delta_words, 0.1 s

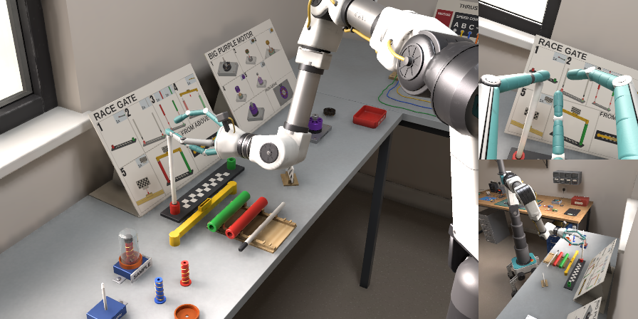R -155 710 1336, -84 9 54, 55 20 81, 31, tips 0 -21 199, 19 11 199, -19 11 199. Base. Camera 957, 0 51 86, 100 -1 0

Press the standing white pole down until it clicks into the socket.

R down 7t500500500i500500500m500501500 B500500500
